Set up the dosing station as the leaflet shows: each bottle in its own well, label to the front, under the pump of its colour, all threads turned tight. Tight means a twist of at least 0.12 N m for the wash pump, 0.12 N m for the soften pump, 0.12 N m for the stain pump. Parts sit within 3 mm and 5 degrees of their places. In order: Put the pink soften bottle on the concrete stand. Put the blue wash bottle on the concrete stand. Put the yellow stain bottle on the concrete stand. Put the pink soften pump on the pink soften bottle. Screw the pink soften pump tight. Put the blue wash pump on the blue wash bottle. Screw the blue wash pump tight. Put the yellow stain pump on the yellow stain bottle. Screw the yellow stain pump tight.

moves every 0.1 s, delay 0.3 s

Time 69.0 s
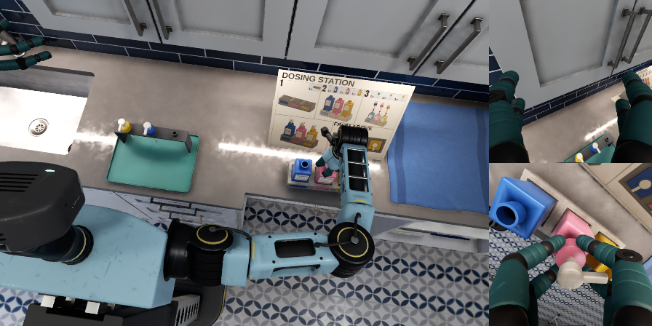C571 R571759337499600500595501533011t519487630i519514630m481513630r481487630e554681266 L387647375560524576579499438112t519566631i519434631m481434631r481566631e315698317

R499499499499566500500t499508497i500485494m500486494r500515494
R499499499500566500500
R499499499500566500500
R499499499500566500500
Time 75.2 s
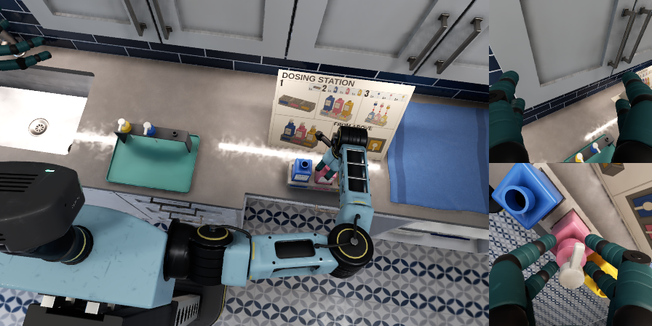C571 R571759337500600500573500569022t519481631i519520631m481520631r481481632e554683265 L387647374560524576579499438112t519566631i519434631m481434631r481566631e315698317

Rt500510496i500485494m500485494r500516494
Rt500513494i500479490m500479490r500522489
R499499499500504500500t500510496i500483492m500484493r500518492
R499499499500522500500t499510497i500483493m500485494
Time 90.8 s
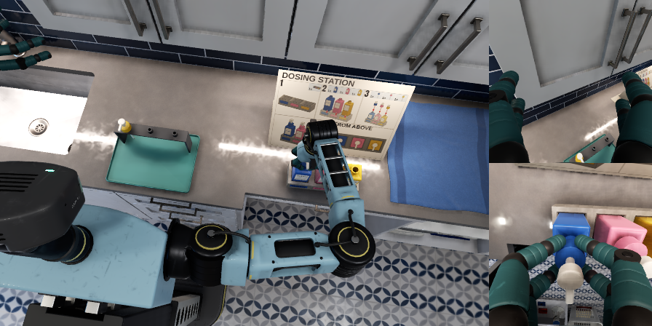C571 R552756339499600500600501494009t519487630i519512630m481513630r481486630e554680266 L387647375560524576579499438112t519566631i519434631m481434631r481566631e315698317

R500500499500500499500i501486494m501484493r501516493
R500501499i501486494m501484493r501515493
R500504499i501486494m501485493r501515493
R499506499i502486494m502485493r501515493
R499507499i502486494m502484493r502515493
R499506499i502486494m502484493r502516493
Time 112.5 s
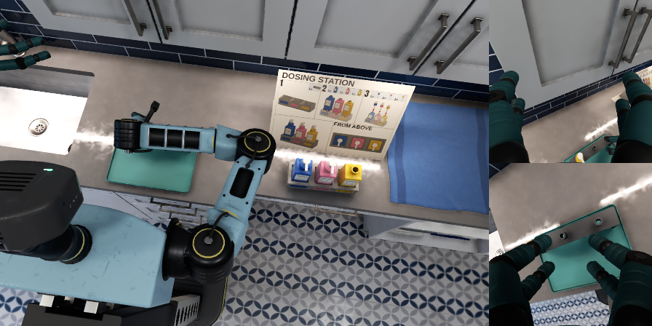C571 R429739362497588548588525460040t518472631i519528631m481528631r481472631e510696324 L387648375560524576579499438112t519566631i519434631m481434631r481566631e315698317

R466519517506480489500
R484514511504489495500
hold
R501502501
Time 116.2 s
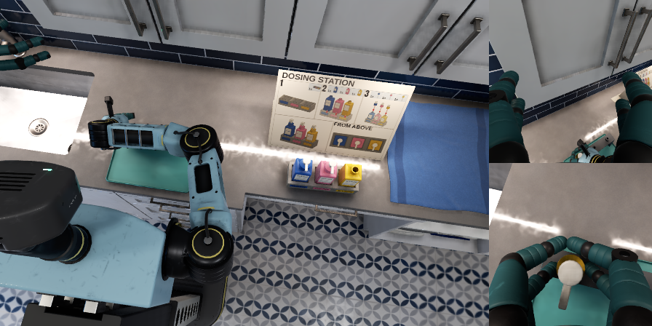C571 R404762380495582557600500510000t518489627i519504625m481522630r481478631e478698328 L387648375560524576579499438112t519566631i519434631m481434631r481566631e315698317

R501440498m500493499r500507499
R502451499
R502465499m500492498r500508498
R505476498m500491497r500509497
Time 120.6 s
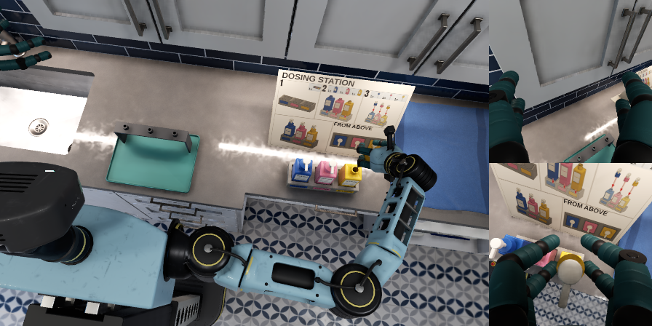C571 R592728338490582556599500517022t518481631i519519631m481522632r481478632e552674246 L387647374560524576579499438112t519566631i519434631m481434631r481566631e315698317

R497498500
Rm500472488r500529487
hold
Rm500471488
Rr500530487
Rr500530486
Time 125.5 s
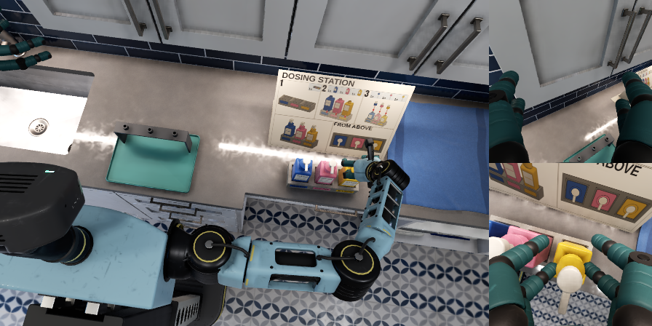C571 R590757337493591541599501516046t518469631i519531631m481522629r481477629e554676256 L387647374560524576579499438112t519566631i519434631m481434631r481566631e315698317

R501502495480516498500m500498500r500503500e498502531
R500501497489514498500m500500501r500501500
R499499499495508499500m500507502r500493502
Rm500510502r500490502
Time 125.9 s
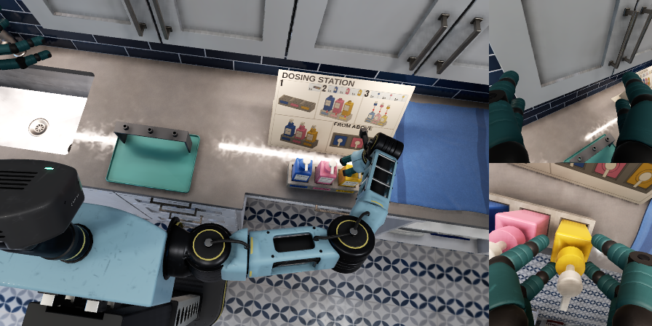C571 R591759335499600507600501510046t518469631i519531631m481521629r481479629e554679268 L387648375560524576579499438112t519566631i519434631m481434631r481566631e315698317

Rm500509501r500491501
hold
Rt500506500i500494500m500493500r500506500
Rt500512500i500488500m500488500r500512500
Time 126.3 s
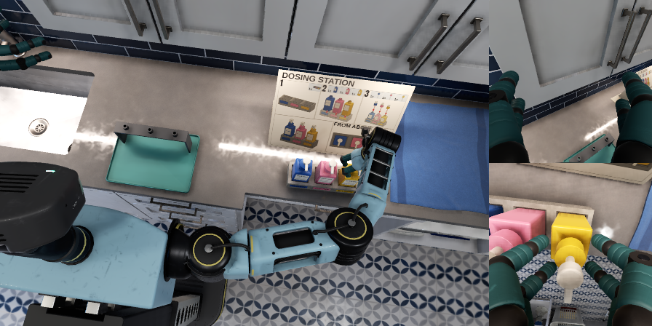C571 R591759334500600500600500500046t518469631i519531631m481529631r481472631e554679272 L387647374560524576579499438112t519566631i519434631m481434631r481566631e315698317

Rt500512500i500488500m500488500
Rt500512500i500488500m500490500r500511500
Rt500504500i500495500m500495500r500504500
Rt500504500i500495500m500496500r500504500
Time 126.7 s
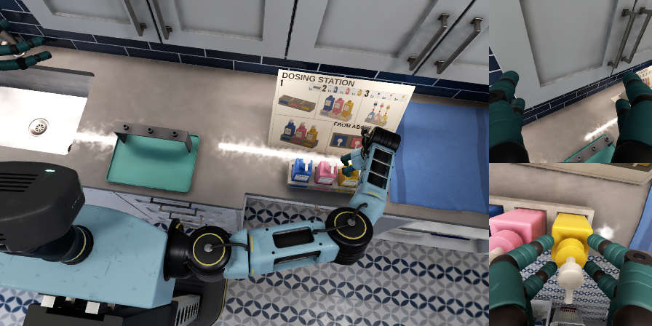C571 R591759334500600500600500500027t518479631i519522631m481521631r481479631e554679272 L387647374560524576579499438112t519566631i519434631m481434631r481566631e315698317

Rt500503499i500494498m500494498r500505498
Rt500507497i500488495m500488495r500511496
R499499499500504500500t500509496i500486494m500486494r500514494
R499499499500523500500m500488495
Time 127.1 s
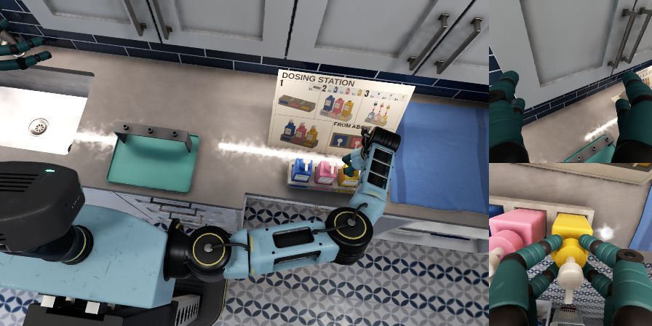C571 R591759334500600500600500500015t518484631i519516631m481515631r481485631e554679272 L387647375560524576579499438112t519566631i519434631m481434631r481566631e315698317

R499499499500544500500r500512496
R499499499500559500500
R499499499500564500500t500509497i500485494m500486494r500514494
R499499499500565500500t500510496i500483493m500484493r500516493
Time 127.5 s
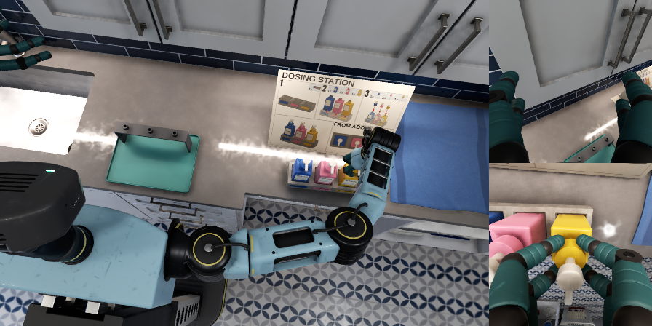C571 R591759334500600500599500485012t519486630i519514630m481513630r481487630e554679273 L387647374560524576579499438112t519566631i519434631m481434631r481566631e315698317

R499499499500566500500t500511496i500482492m500483492r500517492
R499499499500566500500
R499499499500566500500t499510496i500483493m500485493r500516493
R499499499500566500500
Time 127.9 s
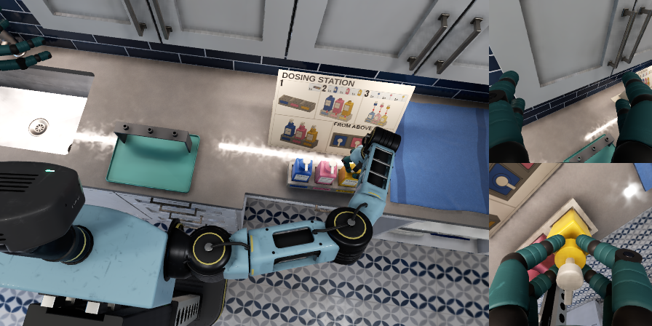C571 R591759334500600500560500420011t519487630i519514630m481512630r481487630e554679273 L387647374560524576579499438112t519566631i519434631m481434631r481566631e315698317

R499499499500566500500t499508497i500485494m500487495r500514494e501497504
R499499499500566500500
R499499499500566500500i500486494m500487495r500513494
R499499499500566500500t500508497m500487494
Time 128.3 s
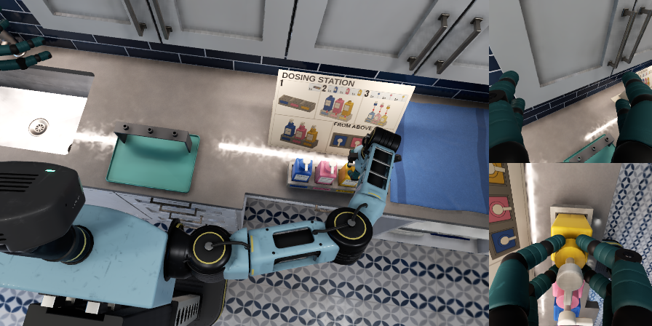C571 R591759334500600500484500401011t519487630i519514630m481512630r481487630e554679272 L387647374560524576579499438112t519566631i519434631m481434631r481566631e315698317

R499499499500566500500t500507497m500488494
R499499499500566500500i500487495m500488495r500512495
R498500499500566500500m500489495
R498500499500566500500
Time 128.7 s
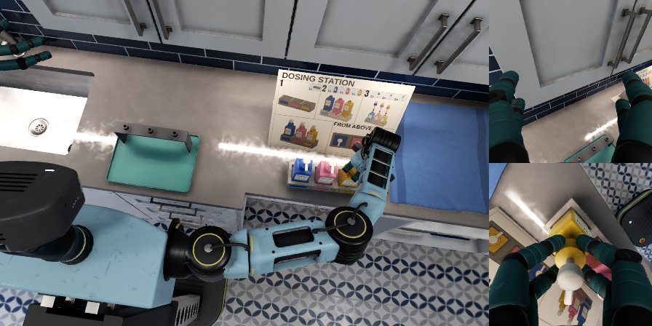C571 R591760334500600500412500452011t519487630i519514630m481512630r481487630e554678273 L387647375560524576579499438112t519566631i519434631m481434631r481566631e315698317

R499499499500566500500i500486494m500488495
R499499499500566501500t499508497r500513494
R499499499500562501500i500485494
R499499499500543500500
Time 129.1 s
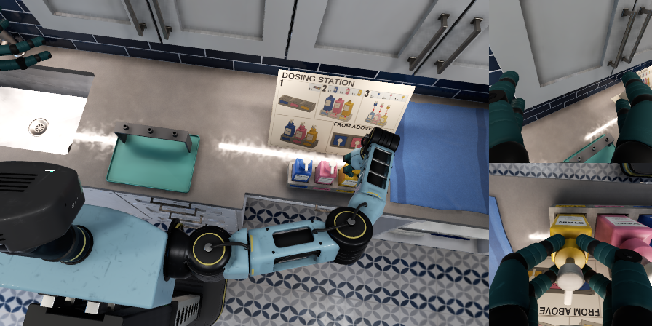C571 R591760335500600500402500520011t519487630i519514630m481512630r481487630e554679273 L387647374560524576579499438112t519566631i519434631m481434631r481566631e315698317

R499499499500522500500
hold
Rt499505499i501491496m501493497r501508497
hold
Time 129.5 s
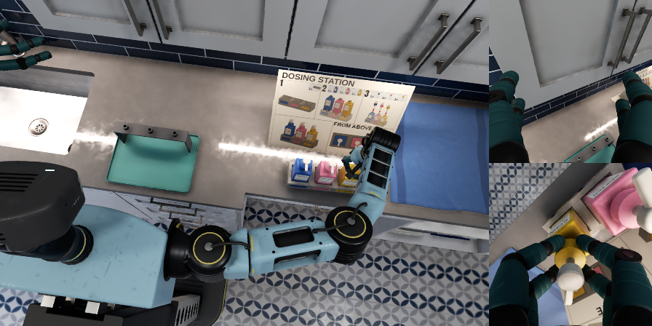C571 R591760335500600500436500577011t519487630i519514630m481512630r481487630e553679273 L387647375560524576579499438112t519566631i519434631m481434631r481566631e315698317

Rt500504499i500493498m500494498r500506498
R498499499500499500500t500502499i500497499m500498499r500502499
R498499499500497500500t500499500i500501500m500501500r500499500
R499499499500493500500t500497500i500503500m500503500r500497500
R499499499500487500500t500495500i500505500m500504500r500496500
R499499499500470500500t500488500i500511500m500513500r500488500
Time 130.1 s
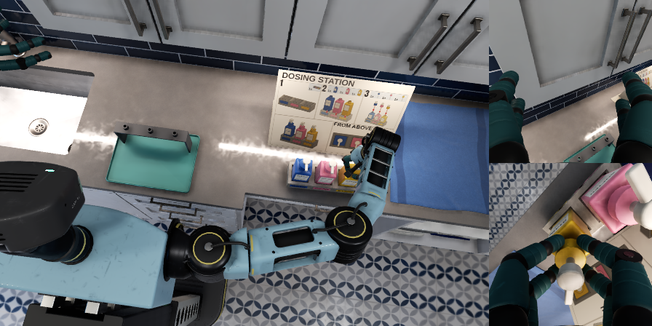C571 R591760335500600500436500577013t519486630i519515631m481513630r481486630e553679273 L387647374560524576579499438112t519566631i519434631m481434631r481566631e315698317

R499499499500452500500t500489500i500510500m500513500e500497502
R499499499501440500500t500494500i500507500m500509500
R499499499501436500500i500502500m500503500r500497500
R499499499500435499500t500500501r500499501
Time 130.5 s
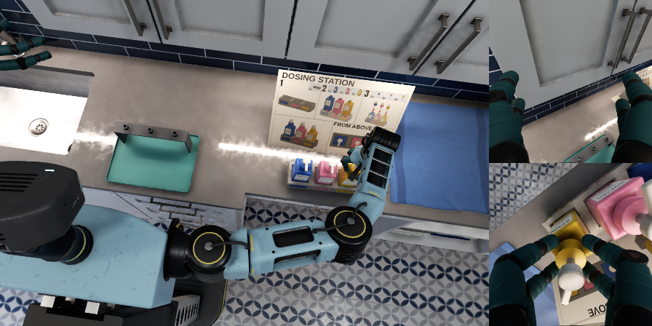C571 R591760334500600500415500553033t519475630i519524631m481524631r481477630e553679273 L387647375560524576579499438112t519566631i519434631m481434631r481566631e315698317

R499498499500434499500
R499498499500434499500
R499499499500435500500
R498499499500435500500
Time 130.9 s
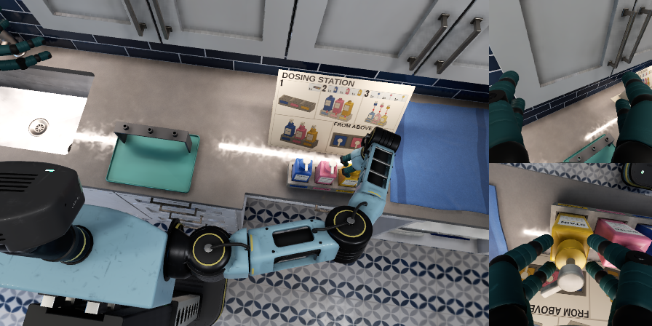C571 R591760335500600500403500477037t519473631i519526631m481527631r481473631e553678273 L387647374560524576579499438112t519566631i519434631m481434631r481566631e315698317

R498499499500435500500
R499498499501434500500
R499499498500435500500
R499498498501435500500
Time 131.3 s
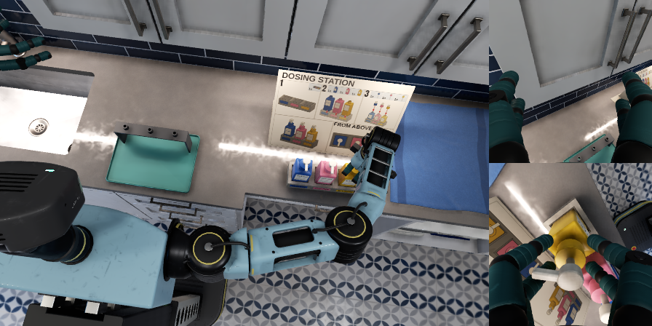C571 R591759335500600500440500420037t519473631i519526631m481527631r481473631e553679273 L387647374560524576579499438112t519566631i519434631m481434631r481566631e315698317

R499499499500435500500e500497502
R499499499500434499500
R499498499500434499500
R499498499500435500500
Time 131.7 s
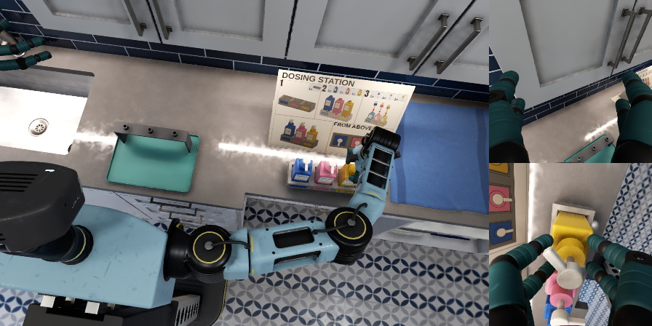C571 R591759334499600500516500401037t519473631i519526631m481527631r481473631e553679273 L387647374560524576579499438112t519566631i519434631m481434631r481566631e315698317

R499498499500439500500
R499499499500457500500
R499499498501478500500
hold
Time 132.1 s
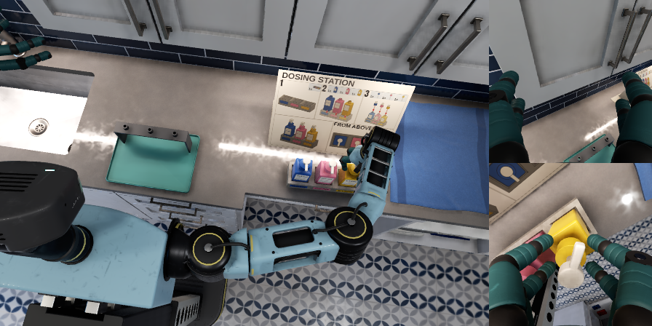C571 R591759335500600500582500443037t519473631i519526631m481527631r481473631e554678273 L387647375560524576579499438112t519566631i519434631m481434631r481566631e315698317

R499499499
R499499499500500500500
hold
Rt500507500i500495501m500495501r500506500
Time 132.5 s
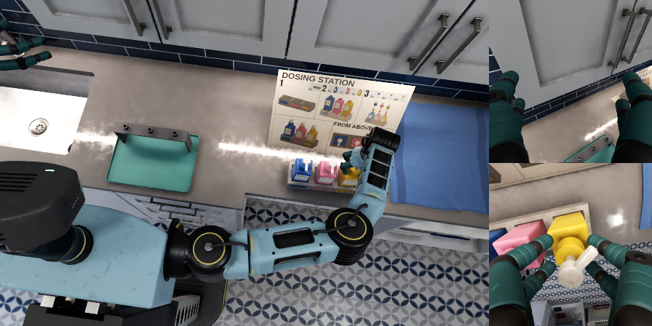C571 R591759334500600500595500468037t519473631i519526631m481527631r481473631e554679272 L387647374560524576579499438112t519566631i519434631m481434631r481566631e315698317

Rt500513500i500489501m500489501r500512500
Ri500489500m500489500r500512500
Ri500494500m500495500r500506500
Rt500502499i500497499m500498499r500502499
Rt500505498i500493498m500493498r500506498
R499499499500504500500t500504498i500494498m500495498r500505498
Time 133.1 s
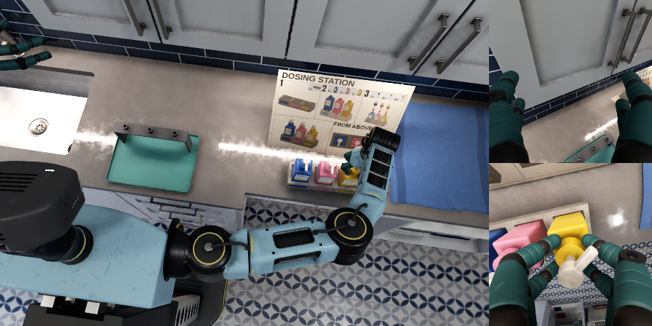C571 R591759334500600500595500468018t519484632i519518632m481519631r481482631e554679272 L387647375560524576579499438112t519566631i519434631m481434631r481566631e315698317

R499499499500521500500i500494498m500495498r500505498
R499499499500542500500t500504499i500494498m500495499r500506498
R499499499500556500500i500493497m500494498r500506498
R499499499500562500500t500505498i500491496m500492497r500508497
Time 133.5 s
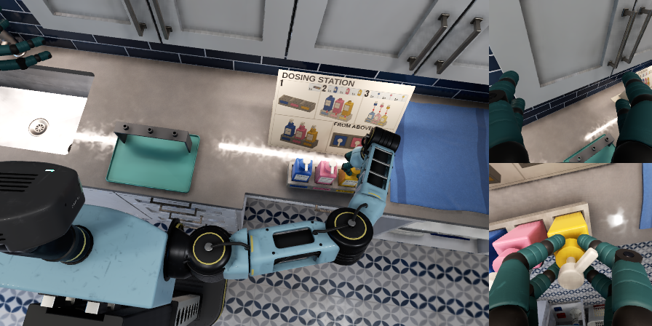C571 R591759334500600500594500467012t519487631i519515631m481515631r481485631e554679272 L387647375560524576579499438112t519566631i519434631m481434631r481566631e315698317

R499499499500563500500i500491497
R499499499500563500500t500505498m500492497r500508497
R499499499500563500500
R499499499500563500500t499506498i500491497m500492497
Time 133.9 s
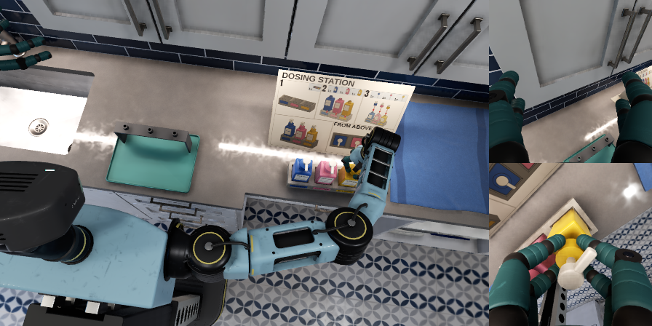C571 R591759334500600500553500415011t519487630i519514630m481515630r481486630e554679272 L387647375560524576579499438112t519566631i519434631m481434631r481566631e315698317

R499499499500563500500e501497504
R499499499500563500500t499505498
R499499499500563500500
R498500499500563500500
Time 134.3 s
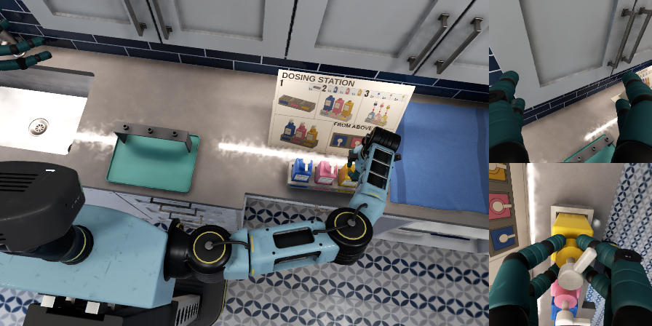C571 R591759334500600500488500401010t519488630i519514631m481514630r481486630e554679272 L387647374560524576579499438112t519566631i519434631m481434631r481566631e315698317

R498499499500563500500
R499499499500563500500
R499499499500563500500
R499499499500563500500
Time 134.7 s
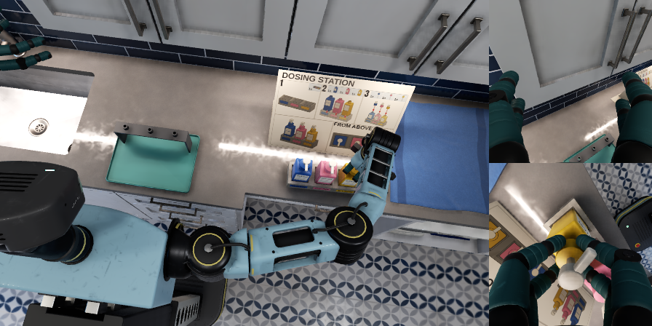C571 R591760334500600500422500437010t519487630i519514631m481515630r481486630e554678273 L387647375560524576579499438112t519566631i519434631m481434631r481566631e315698317

R499499499500563500500
R499500499500563501500
R499500499500563501500
R499499499500559500500
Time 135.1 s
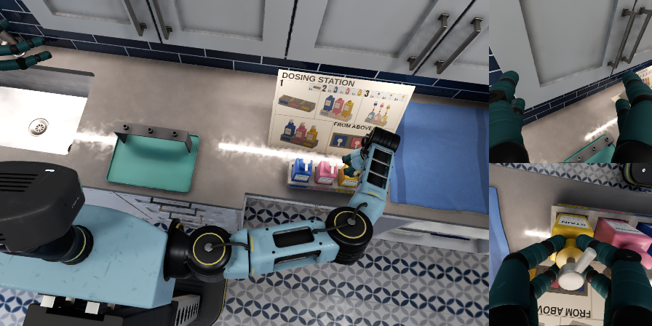C571 R591760334500600500400500509010t519487630i519514631m481514630r481486630e554679273 L387647374560524576579499438112t519566631i519434631m481434631r481566631e315698317

R499499499500541500500
R499499499500521500500
hold
Rt500503499i500495498m500495498r500505498
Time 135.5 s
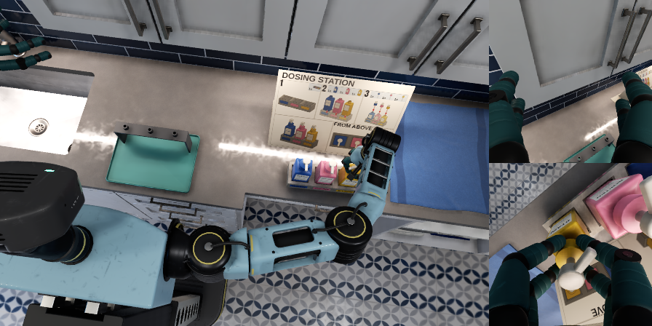C571 R591760334500600500434500575010t519487630i519514631m481514630r481486630e553679273 L387647374560524576579499438112t519566631i519434631m481434631r481566631e315698317

hold
Ri500496499m500496499r500504499
Rt500501500i500498500m500498500r500501500
R499499499500498500500t500499500i500501500m500501500r500499500
R499499499500493500500t500497500i500503500m500503500r500497500
R499500499500486500500t500495500i500505500m500505500r500495500
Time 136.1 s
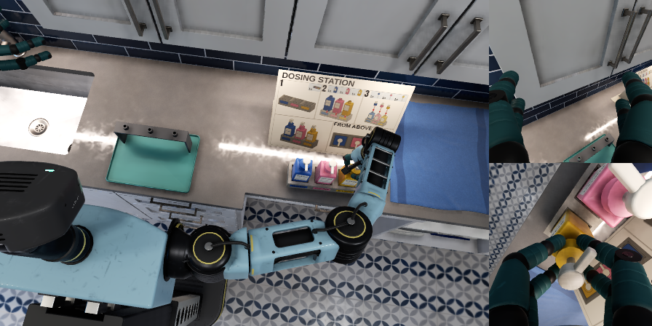C571 R591760334500600500449500586011t519487630i519514631m481515630r481486630e553679273 L387647374560524576579499438112t519566631i519434631m481434631r481566631e315698317

R499500499501470500500t500487500i500512500m500513500r500488500e501497502
R499499499501453500500i500510500m500509500r500489500
R499498499500442499500t500493500r500493500
R499498499500438499500i500502500
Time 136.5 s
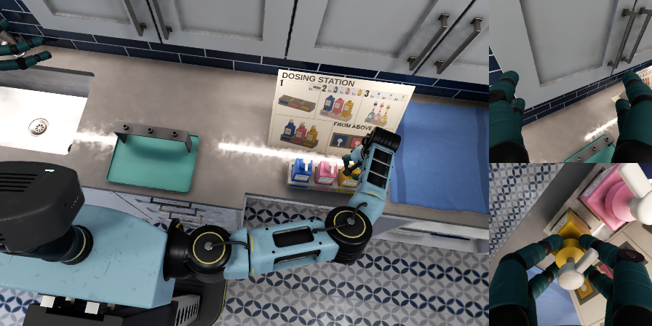C571 R591760334500600500439500579019t519483631i519518631m481519631r481482631e553679273 L387647375560524576579499438112t519566631i519434631m481434631r481566631e315698317

R498499499500437499500
R499499499500436500500
R499499499500436500500
R499499499500436500500
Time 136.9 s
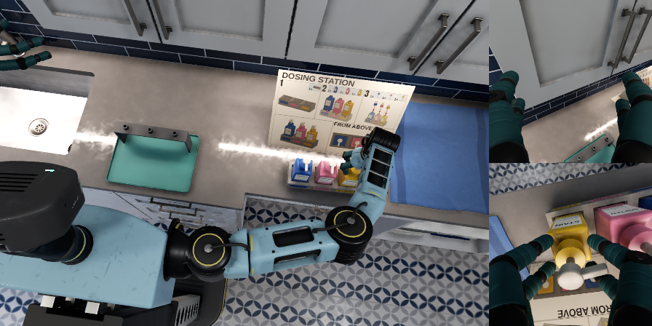C571 R591760334500600500401500513037t519473631i519526631m481526631r481474631e554678273 L387647374560524576579499438112t519566631i519434631m481434631r481566631e315698317

R499499499500437500500
R499499499500437500500
R499499499500436500500
R498499499501436500500
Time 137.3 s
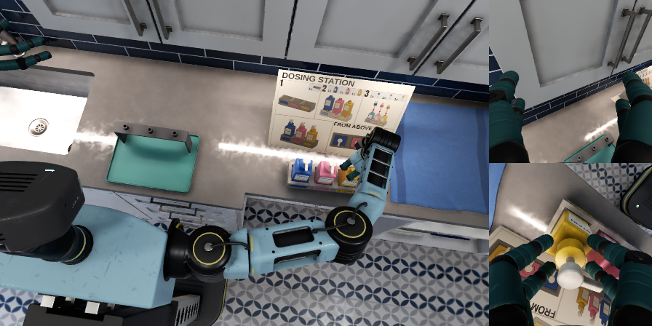C571 R591760334500600500420500440037t519473631i519526631m481527631r481473631e553679273 L387647375560524576579499438112t519566631i519434631m481434631r481566631e315698317

R498499499501436500500
R499499499501437499500
R499499499500437499500e501496502
R499499499500437499500
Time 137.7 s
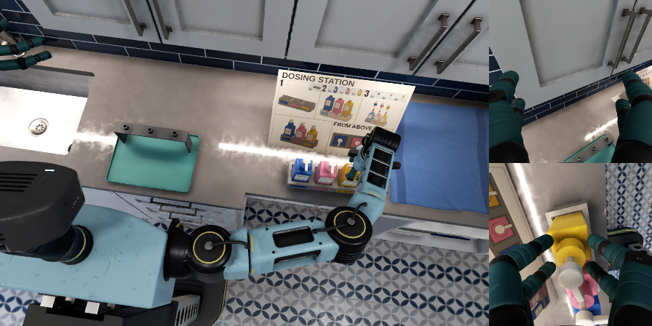C571 R591760335499600500476500403037t519473631i519526631m481527631r481473631e553679273 L387647375560524576579499438112t519566631i519434631m481434631r481566631e315698317

R499498499500436500500
R499499499500436500500
R499499499500436500500
R499499499500437500500
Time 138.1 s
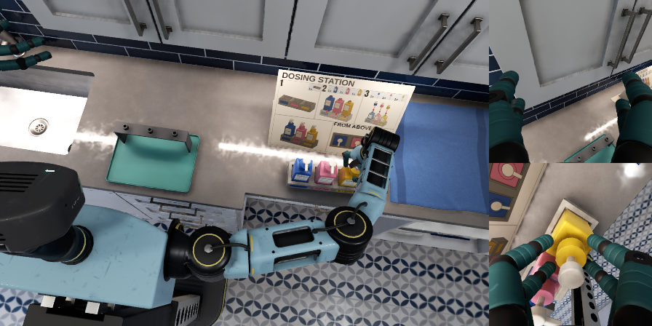C571 R591760335500600500551500414037t519473631i519526631m481527631r481473631e554678273 L387647374560524576579499438112t519566631i519434631m481434631r481566631e315698317

R499499499500437500500
R499499499500440500500
R499499499500458500500
hold
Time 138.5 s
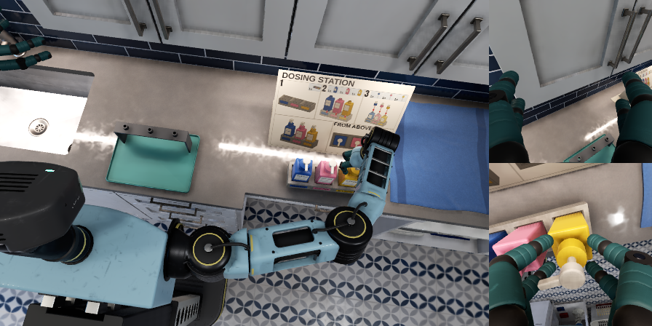C571 R591760335500600500599500484037t519473631i519526631m481527631r481473631e554679273 L387647374560524576579499438112t519566631i519434631m481434631r481566631e315698317

R499499499500493500500
hold
hold
hold
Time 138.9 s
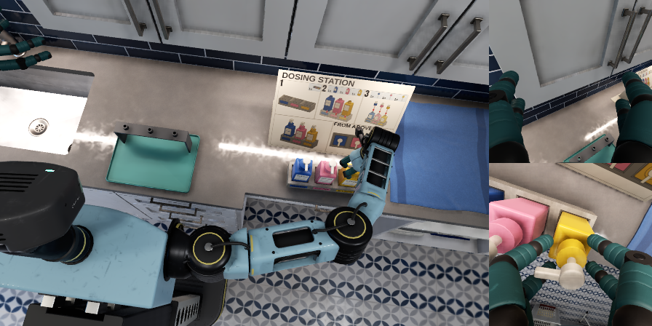C571 R591760335500600500598500521037t519473631i519526631m481527631r481473631e554679273 L387647375560524576579499438112t519566631i519434631m481434631r481566631e315698317

Rt500505500i500494500m500495500r500505500
Rt500511500i500488500m500489500r500511500
Rt500511501m500489501r500511501
Rt500501500i500496499m500498500r500503500
Rt500507498i500488496m500489497r500511497
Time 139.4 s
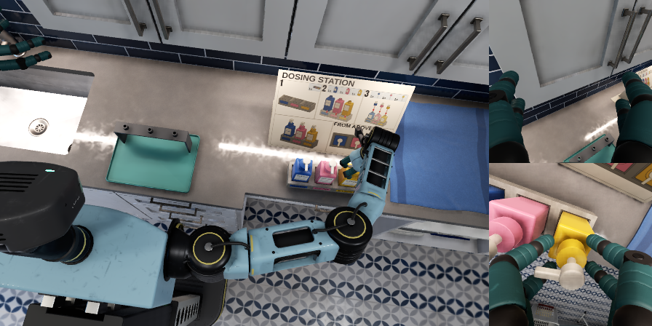C571 R591760335500600500598500522031t519476631i519524631m481524631r481476631e553679273 L387647374560524576579499438112t519566631i519434631m481434631r481566631e315698317

Rt500511495i500481492m500482492r500518492
Rt500515494i500478490m500478490r500522490
Ri500480490r500522489
R499498499501504500500t499511496i500480491
